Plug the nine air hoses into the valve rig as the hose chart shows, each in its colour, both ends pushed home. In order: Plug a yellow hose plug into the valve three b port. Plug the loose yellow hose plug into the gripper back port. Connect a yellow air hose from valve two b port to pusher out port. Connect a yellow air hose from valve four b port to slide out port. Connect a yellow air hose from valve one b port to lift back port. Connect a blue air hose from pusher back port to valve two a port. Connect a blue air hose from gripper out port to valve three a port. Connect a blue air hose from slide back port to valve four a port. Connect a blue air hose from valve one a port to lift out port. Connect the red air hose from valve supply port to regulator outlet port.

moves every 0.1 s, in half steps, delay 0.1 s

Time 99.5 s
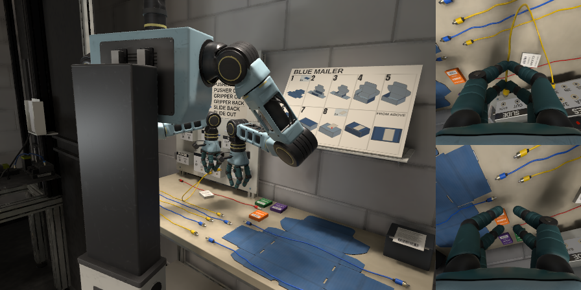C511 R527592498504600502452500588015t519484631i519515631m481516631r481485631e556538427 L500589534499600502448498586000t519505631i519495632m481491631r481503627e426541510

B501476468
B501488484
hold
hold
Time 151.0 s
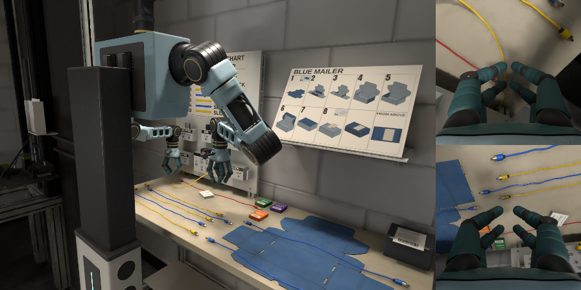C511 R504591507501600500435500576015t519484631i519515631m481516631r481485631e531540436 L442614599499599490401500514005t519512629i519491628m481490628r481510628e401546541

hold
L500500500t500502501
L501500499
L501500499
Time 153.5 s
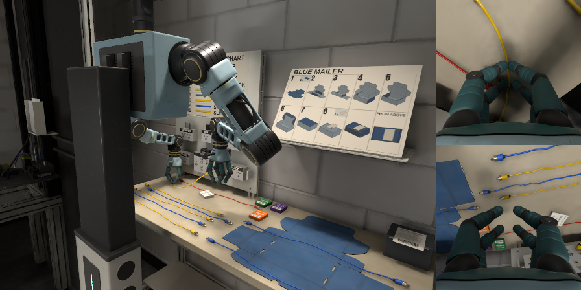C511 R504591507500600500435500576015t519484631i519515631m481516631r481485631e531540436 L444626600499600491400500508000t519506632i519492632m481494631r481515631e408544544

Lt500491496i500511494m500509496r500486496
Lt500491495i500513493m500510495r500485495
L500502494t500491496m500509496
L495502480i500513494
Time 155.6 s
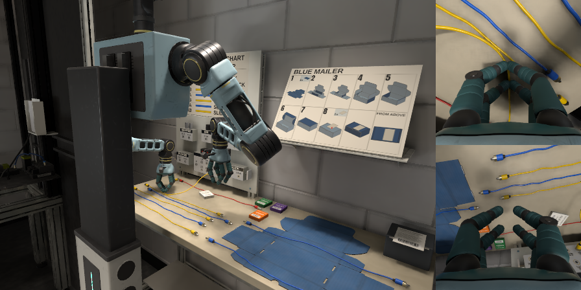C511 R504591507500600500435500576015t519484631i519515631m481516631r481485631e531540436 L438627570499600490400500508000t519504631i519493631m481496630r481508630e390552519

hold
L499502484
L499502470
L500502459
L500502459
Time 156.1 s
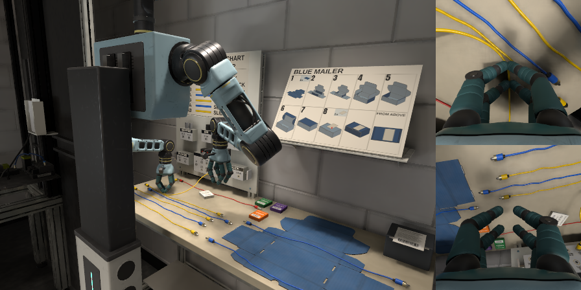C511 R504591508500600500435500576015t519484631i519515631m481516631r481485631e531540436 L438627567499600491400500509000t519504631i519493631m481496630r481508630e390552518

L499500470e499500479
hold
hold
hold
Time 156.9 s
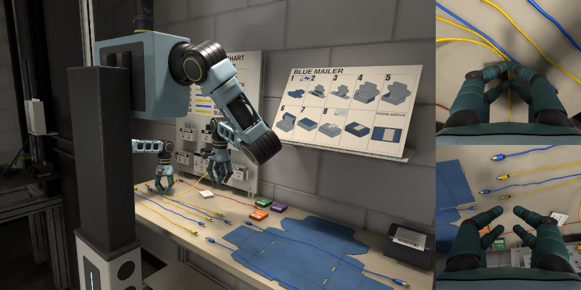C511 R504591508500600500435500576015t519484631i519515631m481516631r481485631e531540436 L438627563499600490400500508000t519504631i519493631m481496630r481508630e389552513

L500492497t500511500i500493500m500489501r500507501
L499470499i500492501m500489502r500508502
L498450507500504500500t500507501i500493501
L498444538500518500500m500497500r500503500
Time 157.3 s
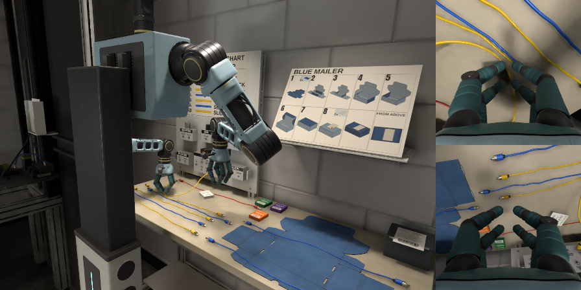C511 R504591508500600500435500576015t519484631i519515631m481516631r481485631e531540436 L438624563499600490400500509011t519514631i519487631m481486631r481514631e388552513

L499452578500536500500m500499500r500501500
L502466622500554500500
L503478646499564501500
L502486644500562500500
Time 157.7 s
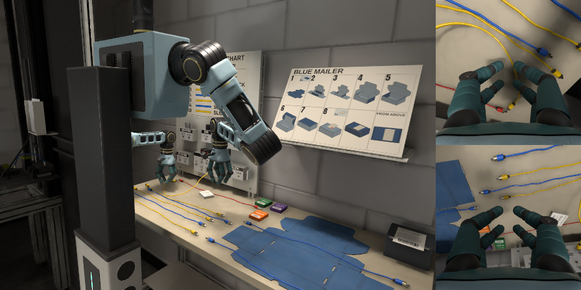C511 R504591507501600500435500576015t519484631i519515631m481516631r481485631e531540436 L438616578497600491405500532015t519516631i519484631m481485631r481516631e389551524

L500488624500554500500
L498490576501534499500
L499492534
hold
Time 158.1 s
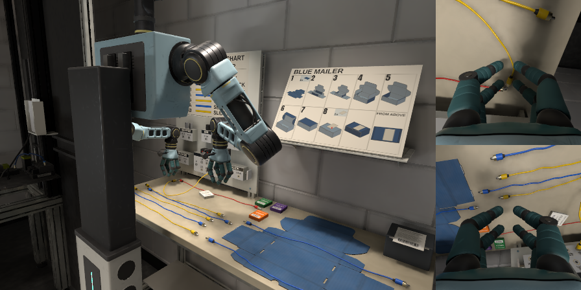C511 R504591508500600500435500576015t519484631i519515631m481516631r481485631e531540436 L438615598494599491419501558015t519516631i519484631m481485631r481516631e395545543

hold
hold
hold
hold
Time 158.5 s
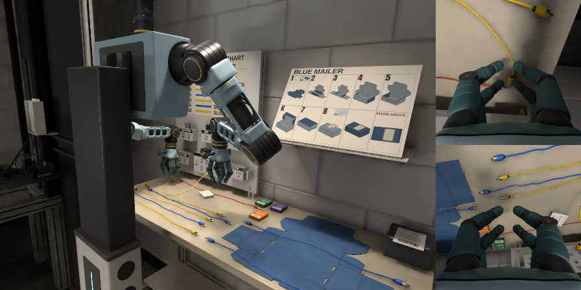C511 R504591507501600500435500576015t519484631i519515631m481516631r481485631e531540436 L438614598494599492419500559015t519516631i519484631m481485631r481516631e395544544

hold
hold
hold
hold
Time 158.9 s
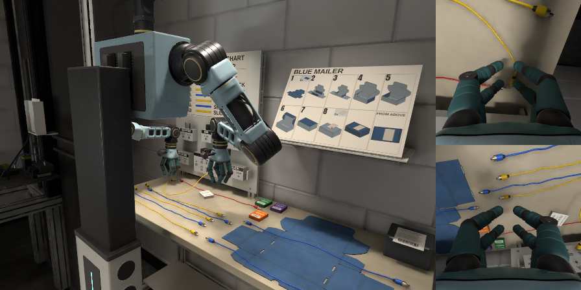C511 R504591508500600500435500576015t519484631i519515631m481516631r481485631e531540436 L438614598494599492419500559015t519516631i519484631m481485631r481516631e395544543

hold
hold
hold
L494504506500520500500
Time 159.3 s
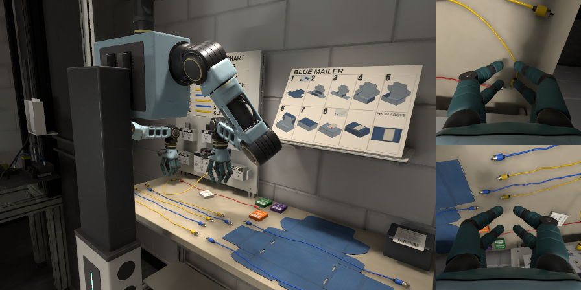C511 R504591508500600500435500576015t519484631i519515631m481516631r481485631e531540436 L438614598494599492419500559015t519516631i519484631m481485631r481516631e395544543

L490508515500538500500
L485514522501554501500
L485518525501556501500
L487532521500548500500
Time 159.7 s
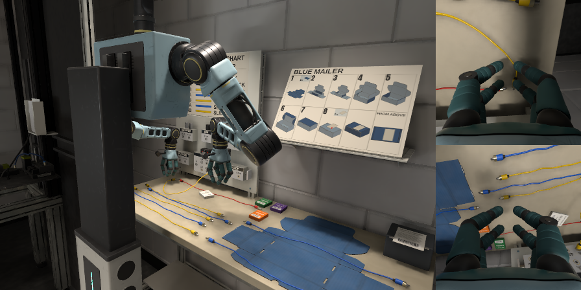C511 R504591508500600500435500576015t519484631i519515631m481516631r481485631e531540436 L437616601492599493435500576015t519516631i519484631m481485631r481516631e395543546

L490546515500536500500
L494548506
L499542501
L500526497
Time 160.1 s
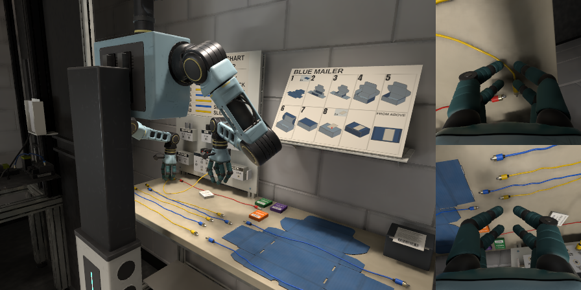C511 R504591508501600500435500576015t519484631i519515631m481516631r481485631e531540436 L435624604491599494451500587015t519516631i519484631m481485631r481516631e398541549

L500510497
hold
L500504497500502500500
hold
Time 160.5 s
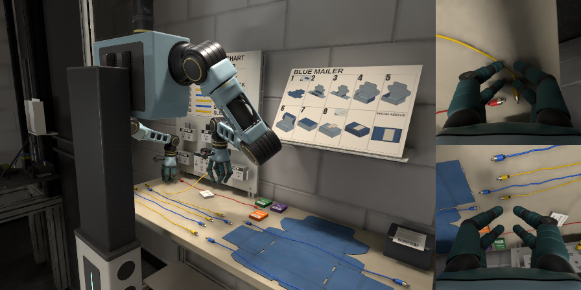C511 R504591507501600500435500576015t519484631i519515631m481516631r481485631e531540436 L435626604491600496451500587015t519516631i519484631m481485631r481515630e400541549

Lr500501501
L502498496
L502478496r500502502
L502452496
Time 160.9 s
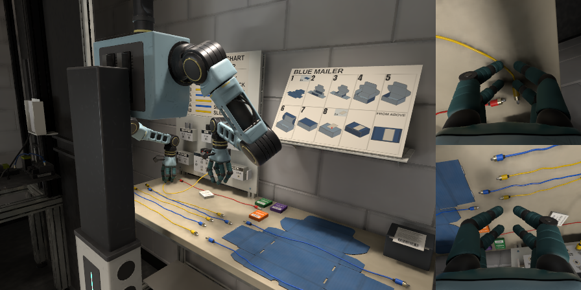C511 R504591507501600500435500576015t519484631i519515631m481516631r481485631e531540436 L435626604491600496452499588015t519516631i519484631m481485631r481515630e399541549

L500436497e475502494
L499434496r500499500
L499454496r500499499
L499476496
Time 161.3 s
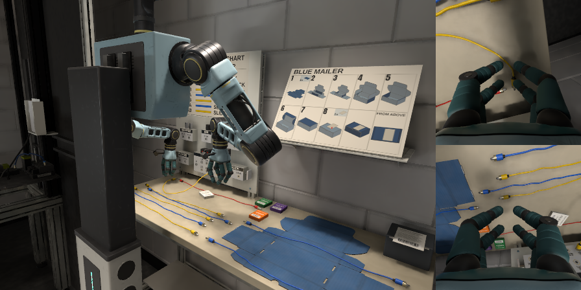C511 R504591508500600500435500576015t519484631i519515631m481516631r481485631e531540436 L435616604491600496452499588015t519516631i519484631m481485631r481516632e395542548

hold
hold
hold
hold
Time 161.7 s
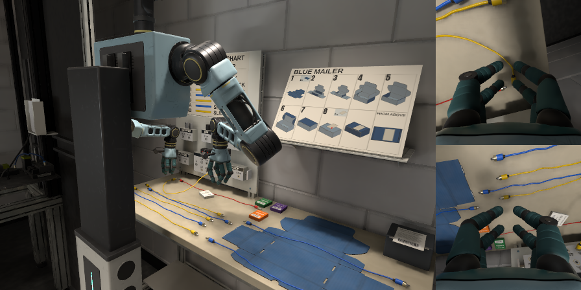C511 R504591508500600500435500576015t519484631i519515631m481516631r481485631e531540436 L435614604491599495452500588015t519516631i519484631m481485631r481516631e394542548

hold
hold
L499496496
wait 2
L499498499
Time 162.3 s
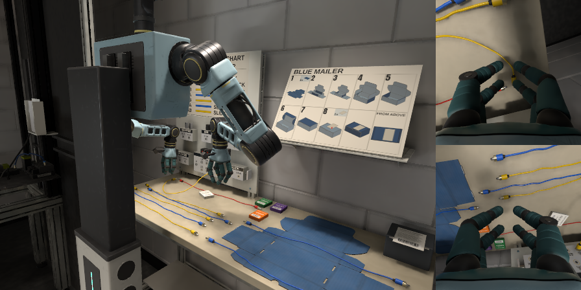C511 R504591508501600500435500576015t519484631i519515631m481516631r481485631e531540436 L435614604491599495452500588015t519516631i519484631m481485631r481516631e394542548

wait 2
L500528508503484494500
L498558518504472490500
L500570517504474490500
L500562508
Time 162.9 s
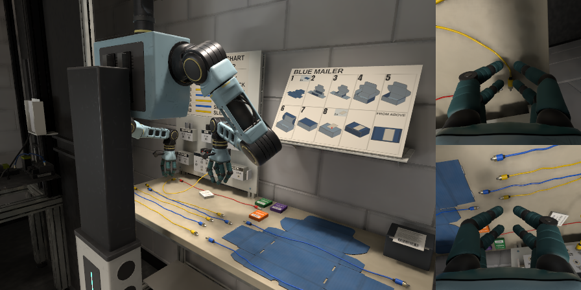C511 R504591508501600500435500576015t519484631i519515631m481516631r481485631e531540436 L435620606495600495443501583015t519516631i519484631m481485631r481516631e396542548

L500538500
L499518496503498500500
hold
hold
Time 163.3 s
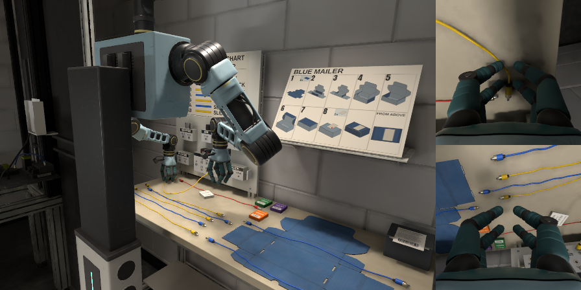C511 R504591507501600500435500576015t519484631i519515631m481516631r481485631e531540436 L435627607496600496440501580015t519516631i519485631m481485631r481516631e400541549

L499502499
hold
Lt500496500i500503500m500503500r500496500
L500504500500502500500t500495498i500506498m500506498r500494498
L499508501500504500500t500490496i500514494m500514494r500486494
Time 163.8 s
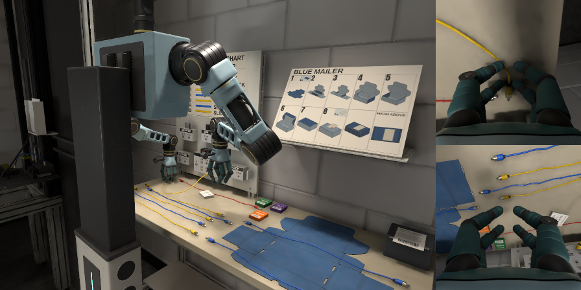C511 R504591507500600500435500576015t519484631i519515631m481516631r481485631e531540436 L435627607496600497440500580014t519515631i519485631m481485631r481515631e400541549

Lt500486494i500523490m500521490r500479490
L497506503t500490496i500520492m500515493r500485493
Lt500498500i500507498m500507498r500493498
Lt500506503i500493503m500492504r500506503
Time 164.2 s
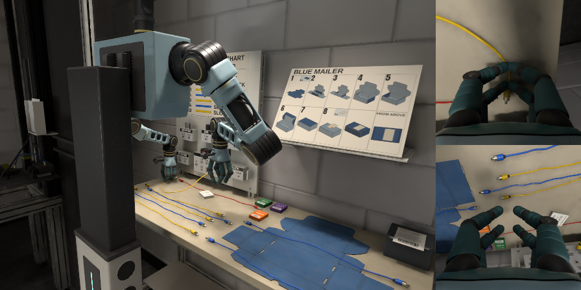C511 R504591507500600500435500576015t519484631i519515631m481516631r481485631e531540436 L435627607496600496441501581000t519506628i519494628m481495627r481506628e401541550

Lt500506503i500493504m500491505r500507504
Li500492504m500490505r500508504
Li500492504m500491504r500508504
Lm500491503r500508503
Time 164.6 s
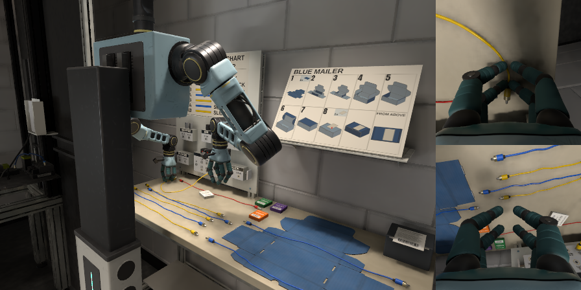C511 R504591507500600500435500576015t519484631i519515631m481516631r481485631e531540436 L435627607496600497441500581005t519511631i519490631m481492630r481508630e401541550

Lm500490503r500509503
Lm500490503r500509503
Lr500509503
Li500498500m500491503r500509503
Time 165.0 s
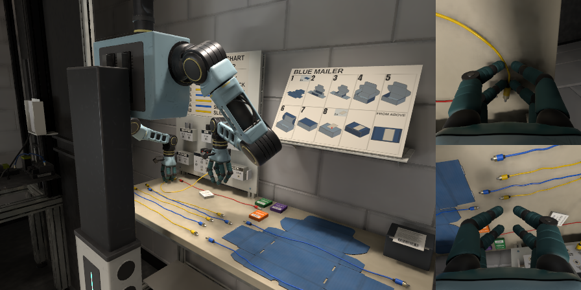C511 R504591507500600500435500576015t519484631i519515631m481516631r481485631e531540436 L435627608497600497441500581009t519512631i519486632m481490630r481510630e400541550

Lm500491503
Li500499500m500490503r500509503
Li500501499
Li500502499r500510503
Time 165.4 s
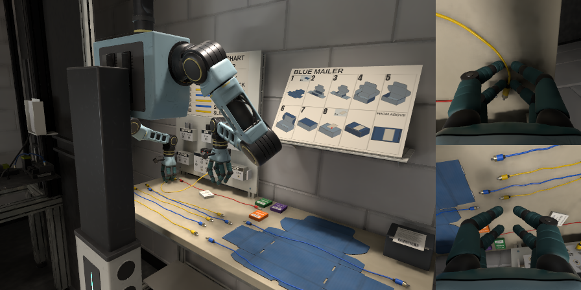C511 R504591507500600500435500576015t519484631i519515631m481516631r481485631e531540436 L435627608497600497441500581010t519512631i519485632m481489631r481511631e400541549

Li500502499
hold
Lm500490503r500510503
Li500501500
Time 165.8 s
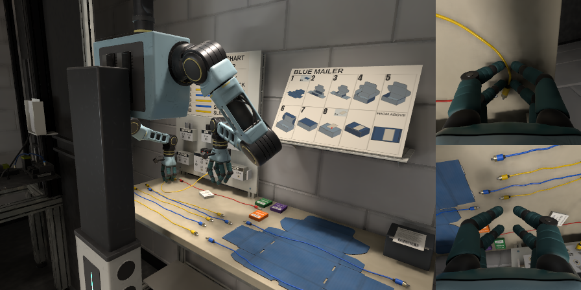C511 R504591507500600500435500576015t519484631i519515631m481516631r481485631e531540436 L435627608497600497441500581009t519512631i519487631m481488631r481511631e400541549

hold
hold
hold
hold
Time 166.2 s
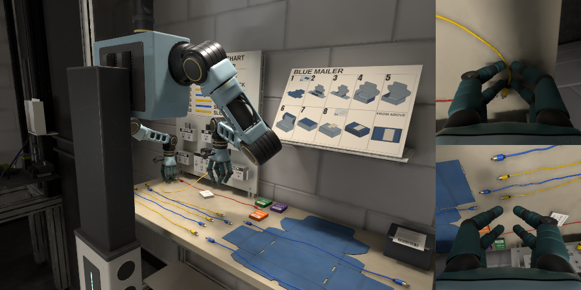C511 R504591507500600500435500576015t519484631i519515631m481516631r481485631e531540436 L435627608497600497441500581008t519512631i519488631m481488631r481512631e400541549

Lm500491504
Lt500506500i500494500m500484503r500516503
L499502496t500508500i500493500m500481503r500519502
L499496496499502501500m500480502r500519502
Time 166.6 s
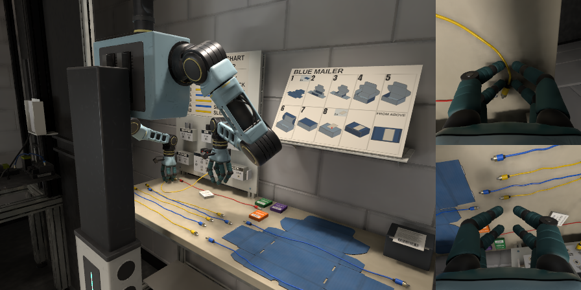C511 R504591507500600500435500576015t519484631i519515631m481516631r481485631e531540436 L435626608497600497441500581013t519515631i519485631m481486632r481515632e400541549

L500496500500514500500m500484501r500515501
L504498504502528496500
L507500507503536494500m500496500r500502500
L508502506504538493500m500505499r500498499
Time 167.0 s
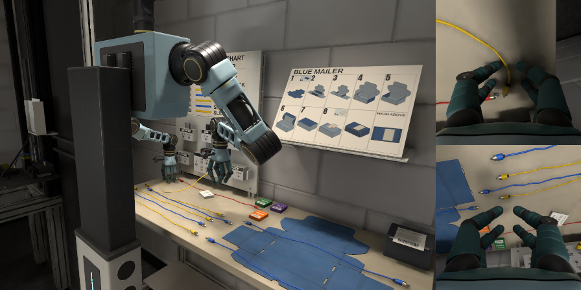C511 R504591508500600500435500576015t519484631i519515631m481516631r481485631e531540436 L436626608498600498450501587022t519520631i519481631m481469633r481532633e399541549

L506502503503526494500m500510499r500495499
L503502500m500511498r500493499
L500502500500504500500m500510498r500492499
Lm500508498r500492499
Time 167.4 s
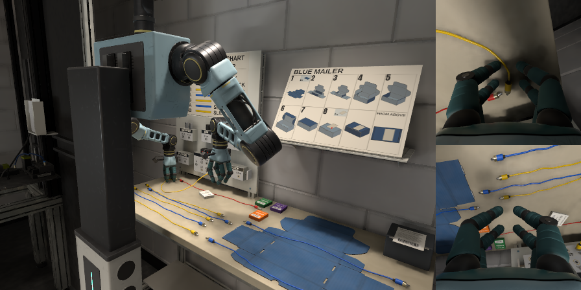C511 R504591507500600500435500576015t519484631i519515631m481516631r481485631e531540436 L437627609501600500463500593023t519520631i519481631m481477632r481527632e399541550

Lm500503500r500492499
Lr500492499
Lm500499501r500493499
Lt500495500i500505500m500505500r500493499
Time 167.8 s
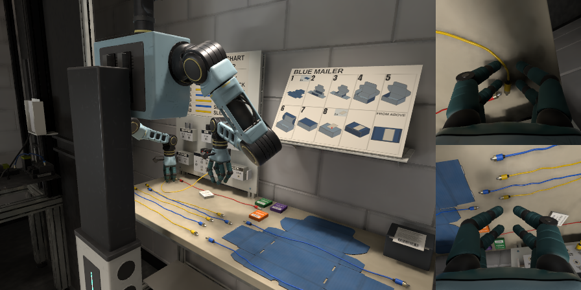C511 R504591508501600500435500576015t519484631i519515631m481516631r481485631e531540436 L437627610500600500464500593022t519520631i519481631m481482631r481520631e399540550

Lr500495500
L499498499t500495500i500505500m500505500r500496500
Lt500495500i500506500m500505500r500496501
Lt500495500m500505500r500496500
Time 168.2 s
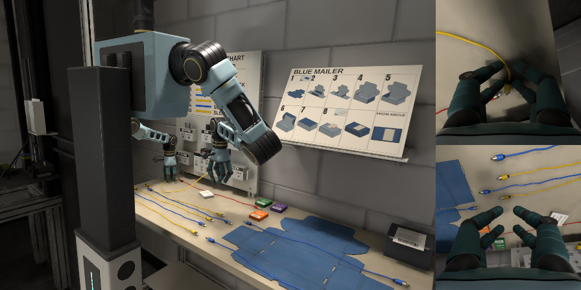C511 R504591507500600500435500576015t519484631i519515631m481516631r481485631e531540436 L437627609500600499464501593013t519514631i519485631m481486631r481514631e400540550

Lt500495500i500506500m500501500r500501500
Lt500495500i500506500r500501500
Lt500495500i500506500
Lt500494500i500506500
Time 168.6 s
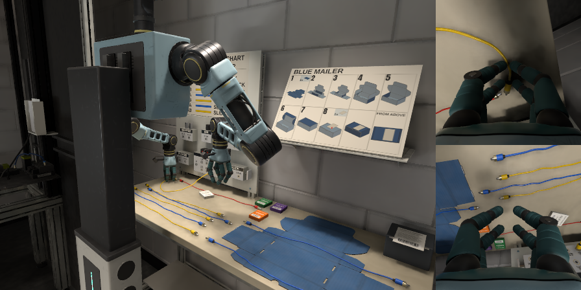C511 R504591508500600500435500576015t519484631i519515631m481516631r481485631e531540436 L437627610500600499463501593002t519509632i519490632m481487632r481515631e399540550

Lt500494500i500507499
L499498499
L497482497500498500500t500488494i500518491m500516494r500484494
L494462494500496500500t500479487i500532480m500529484r500470484
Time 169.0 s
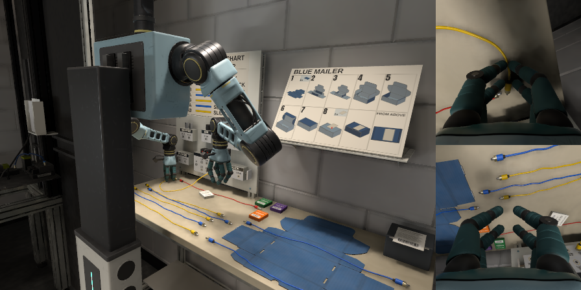C511 R504591508500600500435500576015t519484631i519515631m481516631r481485631e531540436 L437626609500600499463501593000t518507633i519491633m481487631r481514631e399540550

L489438488501488499500t500472481i500540470m500536476r500464476
L483428483501482499500t500474484i500537474m500526482r500474483
L486446485500484500500t500474484i500537474m500527482r500473483
L492472491t500473483i500538472m500527480r500473481
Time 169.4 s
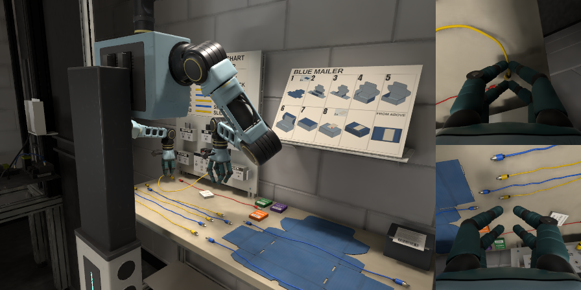C511 R504591508500600500435500576015t519484631i519515631m481516631r481485631e531540436 L435616608500600500457500590000t518507632i519492632m481496628r481506628e392541548

Li500539471m500528479r500472480
Lt500473482
hold
hold
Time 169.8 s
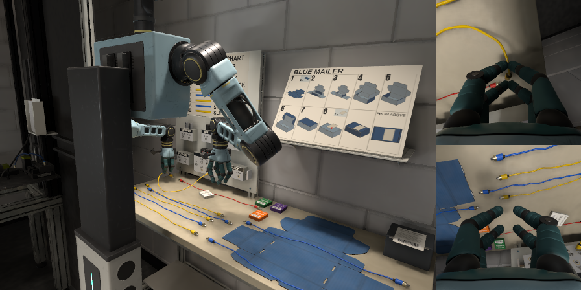C511 R504591508500600500435500576015t519484631i519515631m481516631r481485631e531540436 L434614608500600500454500589000t518507632i519492632m481496628r481505629e390541548

hold
hold
hold
L492520488497492506500t500474484i500537474m500527482r500473482
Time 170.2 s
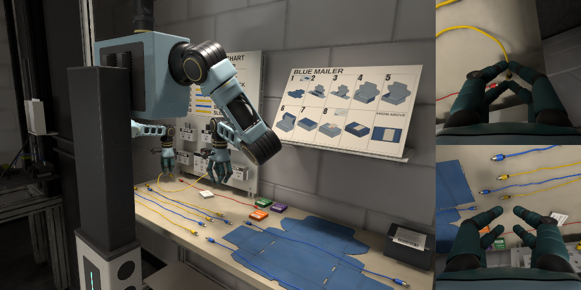C511 R504591508501600500435500576015t519484631i519515631m481516631r481485631e531540436 L434614607500600500454500589000t518507632i519492632m481496628r481505629e390541548

L485540481494484511500t500476485i500535476m500524484r500476484
L481546477491480514500t500477487i500533479m500523486r500478486
L485538481493482513500t500478487i500532480m500521487r500479487
L490522487t500479488i500531481m500520488r500480488
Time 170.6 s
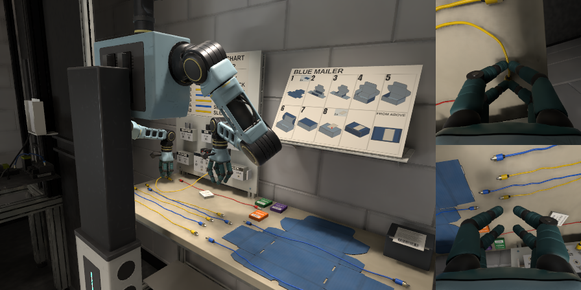C511 R504591508501600500435500576015t519484631i519515631m481516631r481485631e531540436 L432621605494600495447501585000t518507632i519492632m481496629r481506629e393542547

Li500530482r500481489
Lt500482491i500526486m500516492r500485492
Lt500486493i500520490m500510495r500491495
Lt500490496i500514494m500504499r500497499
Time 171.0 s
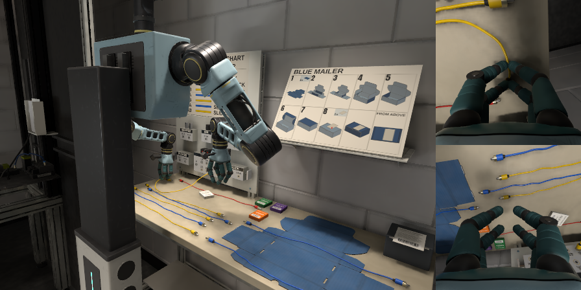C511 R504591508501600500435500576015t519484631i519515631m481516631r481485631e531540436 L431623604492600494444501583000t518507632i519492633m481495629r481506629e394542548

Lt500491496i500513494m500503499r500497499
Lr500497499
Lt500495497i500509496m500500499r500499500
Lt500502498i500500498m500495501r500504501
